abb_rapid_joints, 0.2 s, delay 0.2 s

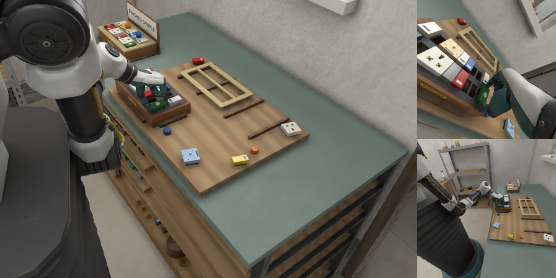R joints 11 2 83 -44 -88 67, 421 -375 87, -15 -20 -97, 32 -94 15, 25, tips 15 20 124, 15 74 125, 6 45 63, -10 43 56, -22 42 51. Torso joints 438. Base. Camera -459 -249 743, 70 -24 -67, -28 -96 4
MoveAbsJ [10.8,2.3,82.7,-44.3,-88.0,67.3], vmax, fine, tool0;
g_MoveTo 24.7;
Set_thumb [15.0,19.5,124.3];
Set_index [14.7,73.5,125.4];
Set_middle [6.2,44.9,63.0];
Set_ring [-9.9,42.5,55.8];
Set_little [-22.0,41.9,50.6];
Set_torso [438.2];
Set_base [0.0,0.0,0.0];

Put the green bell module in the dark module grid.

MoveAbsJ [13.4,1.6,78.6,-46.3,-89.5,65.5], vmax, fine, tool0;
g_MoveTo 9.7;
Set_thumb [17.0,39.9,119.5];
Set_index [17.4,52.2,120.4];
Set_middle [6.3,44.2,62.9];
Set_ring [-10.0,42.7,55.7];
Set_little [-21.7,41.9,50.5];
